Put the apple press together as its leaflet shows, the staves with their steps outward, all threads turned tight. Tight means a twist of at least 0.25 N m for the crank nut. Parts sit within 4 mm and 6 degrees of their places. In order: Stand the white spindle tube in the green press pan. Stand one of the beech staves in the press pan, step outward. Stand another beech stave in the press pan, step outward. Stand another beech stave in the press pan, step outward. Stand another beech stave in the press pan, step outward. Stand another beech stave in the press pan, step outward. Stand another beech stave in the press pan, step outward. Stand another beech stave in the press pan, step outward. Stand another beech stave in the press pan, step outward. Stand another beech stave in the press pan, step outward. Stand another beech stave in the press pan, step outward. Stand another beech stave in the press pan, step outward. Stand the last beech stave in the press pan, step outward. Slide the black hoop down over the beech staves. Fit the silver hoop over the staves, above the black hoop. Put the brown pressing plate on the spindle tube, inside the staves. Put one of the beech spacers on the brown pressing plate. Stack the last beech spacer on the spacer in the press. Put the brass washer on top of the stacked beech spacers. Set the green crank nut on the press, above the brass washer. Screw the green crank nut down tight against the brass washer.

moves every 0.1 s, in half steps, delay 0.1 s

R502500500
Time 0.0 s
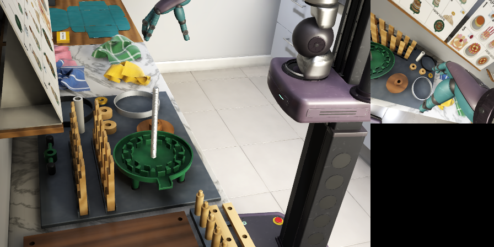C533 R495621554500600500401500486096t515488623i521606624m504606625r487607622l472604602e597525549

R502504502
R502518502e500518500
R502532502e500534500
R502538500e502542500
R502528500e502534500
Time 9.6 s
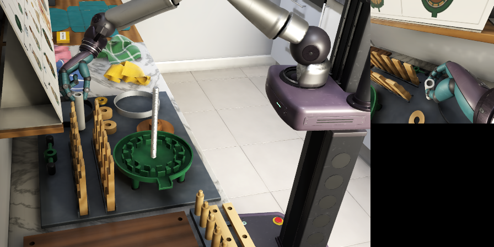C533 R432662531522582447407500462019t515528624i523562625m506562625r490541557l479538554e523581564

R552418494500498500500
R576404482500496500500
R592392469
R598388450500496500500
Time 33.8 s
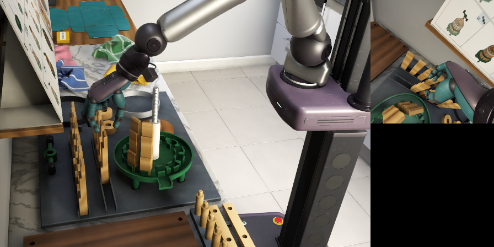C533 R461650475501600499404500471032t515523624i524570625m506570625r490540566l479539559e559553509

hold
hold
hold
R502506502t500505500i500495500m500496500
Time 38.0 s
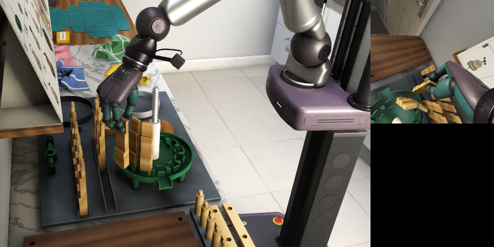C533 R475639462500599510440508421003t514537624i523554626m507556625r490540563l479538555e558548521

R605500479512422502500
R604506487512422504500
R597508500510422504500
R577510525510426504500
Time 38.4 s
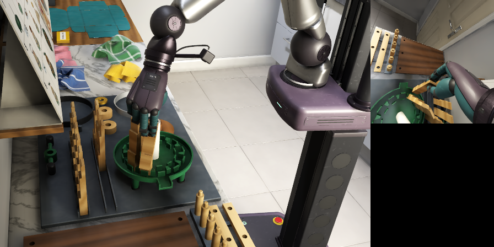C533 R494639458491598517487515402003t514537624i523554626m507556625r490540563l479538555e561544527

R555510550508434503500
R533506554505448505500
R519504544504464503500
R510502526
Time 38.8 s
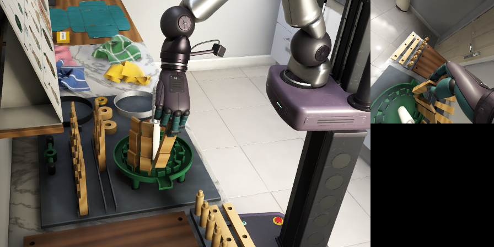C533 R503640464482597516523520405003t514537624i523554626m507556625r490540563l479538555e561543533

R504500513502492500500
hold
hold
R502498502
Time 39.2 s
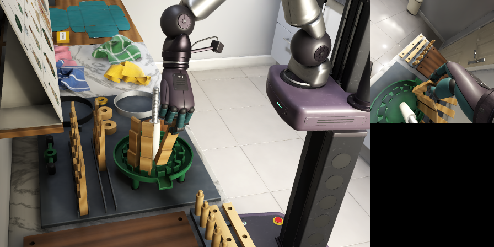C533 R503641466481597516529521407003t514537624i523554626m507556625r490540563l479538555e561543534

hold
R500504502498506498500
R495512503494514497500
R493518505495516495500
R495518505496512497500
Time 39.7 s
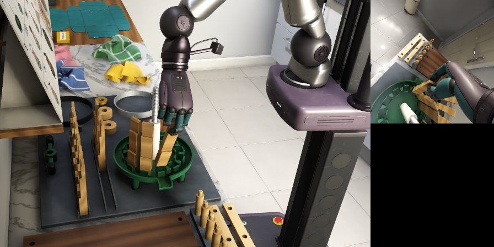C533 R503642466483597515525519405003t514537624i523554626m507556625r490540563l479538555e560543534

R500514502
R502510502
R504506503498500500500
R504502503496500497500
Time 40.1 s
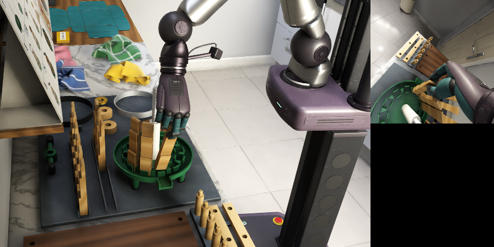C533 R502645467485598515521518404003t514537624i523554626m507556625r490540563l479538555e559544534

R497500508491500490500
R483498519485500481500
R469500529478500476500
R464506534476500474500
